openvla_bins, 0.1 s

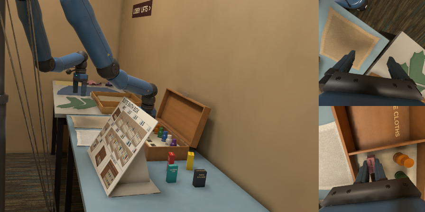R -86 124 1637, -18 91 38, 94 4 35, 20. L -498 -83 1910, -11 97 20, -66 -23 72, 94. Base. Camera 1344, 11 -97 -20

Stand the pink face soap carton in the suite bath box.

128 128 128 128 128 128 91 128 128 128 128 128 128 255 128 128 128
